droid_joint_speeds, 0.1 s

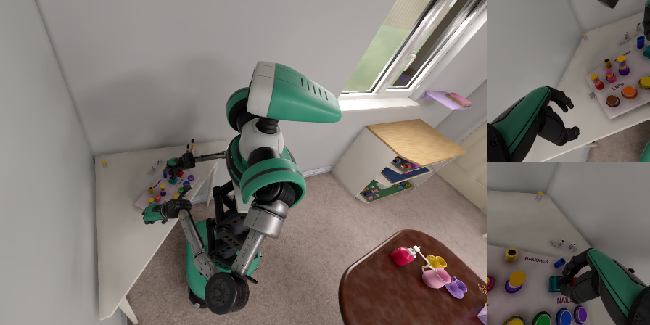R joints -16 13 -22 122 -32 -93 78, 325 -215 73, 1 0 -100, 55 -84 0, 16, tips 15 31 124, 24 61 125, 6 62 126, -9 40 58, -22 41 53. L joints 43 52 -78 123 21 -59 55, 376 74 122, 0 -1 -100, -90 43 0, 38, tips 15 -21 125, 24 -73 126, 6 -73 126, -10 -40 66, -21 -39 60. Torso joints 356. Base. Camera 292 571 1019, -28 -66 -70, -96 16 23

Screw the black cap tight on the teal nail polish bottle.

[-0.28, 1.22, 0.02, 0.36, 1.13, 1.17, -1.00, 0.79, 0.001, -0.021, 0.000, 0.002, 0.031, 0.001, 0.000, 0.017, 0.007, 0.000, 0.000, 0.000, 0.000, 0.000, 0.000, 0.00, 0.00, 0.00, -0.03, 0.01, 0.03, -0.01, 0.61, 0.000, 0.000, 0.000, 0.000, 0.000, 0.000, 0.000, 0.000, 0.000, 0.000, 0.000, 0.000, 0.000, 0.000, 0.000, 0.004, 0.000, 0.000, 0.00]
